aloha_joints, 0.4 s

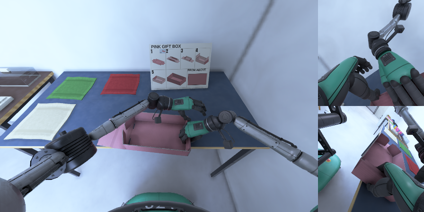R joints 24 53 -44 104 86 -59 -62, 377 -147 19, 1 5 -100, 5 100 5, 5, tips 16 45 123, 21 65 125, 5 65 124, -12 64 121, -27 64 109. L joints 49 9 -62 62 124 -49 -89, 461 -177 112, -5 -67 -74, 5 74 -67, 62, tips 15 -10 123, 21 -88 125, 4 -87 125, -13 -87 122, -27 -90 109. Torso joints 301. Base. Head 0 44. Camera 110 0 575, 67 0 -74, 0 -100 0
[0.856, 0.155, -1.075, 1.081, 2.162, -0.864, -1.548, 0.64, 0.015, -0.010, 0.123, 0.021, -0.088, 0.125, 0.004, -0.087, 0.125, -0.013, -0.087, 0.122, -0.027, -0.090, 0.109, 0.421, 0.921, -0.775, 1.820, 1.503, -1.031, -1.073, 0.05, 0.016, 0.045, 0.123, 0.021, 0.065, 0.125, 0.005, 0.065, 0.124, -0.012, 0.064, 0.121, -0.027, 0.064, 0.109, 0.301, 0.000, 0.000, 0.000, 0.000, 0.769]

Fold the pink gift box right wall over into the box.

[0.845, 0.152, -1.069, 1.058, 2.164, -0.876, -1.572, 0.81, 0.014, 0.005, 0.121, 0.021, -0.088, 0.125, 0.004, -0.087, 0.125, -0.013, -0.088, 0.122, -0.027, -0.090, 0.109, 0.422, 0.919, -0.775, 1.815, 1.503, -1.032, -1.076, 0.00, 0.015, 0.051, 0.120, 0.021, 0.061, 0.124, 0.005, 0.061, 0.122, -0.012, 0.062, 0.120, -0.028, 0.064, 0.109, 0.301, 0.000, 0.000, 0.000, 0.003, 0.767]
